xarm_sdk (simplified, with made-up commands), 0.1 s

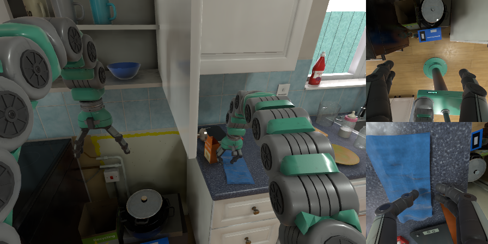R 749 -263 944, 14 5 -99, 8 99 6, 32, tips 0 -25 145, 12 24 147, -12 23 146. L 559 214 1161, 0 0 -100, 0 -100 0, 126, tips 0 75 145, 12 -74 147, -12 -74 147. Camera 41 -6 1521, 89 -6 -46, -7 -100 0
right.set_servo_cartesian([749.1, -263.4, 943.7, 176.6, 8.0, 174.7])
right.set_gripper_position(214)
right.move_thumb(0.0, -25.0, 144.9)
right.move_index(11.5, 24.4, 147.2)
right.move_middle(-11.5, 23.4, 146.5)
left.set_servo_cartesian([559.0, 213.7, 1161.4, 180.0, 0.0, 0.0])
left.set_gripper_position(850)
left.move_thumb(0.0, 75.2, 145.4)
left.move_index(11.5, -74.1, 146.5)
left.move_middle(-11.5, -74.1, 146.5)

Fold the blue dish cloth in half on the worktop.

right.set_servo_cartesian([749.0, -264.3, 928.7, 176.4, 8.1, 174.8])
right.set_gripper_position(215)
right.move_thumb(0.0, -25.2, 144.9)
right.move_index(11.5, 24.4, 146.2)
right.move_middle(-11.5, 23.5, 146.4)
left.set_servo_cartesian([559.0, 213.8, 1161.5, 180.0, 0.0, 0.0])
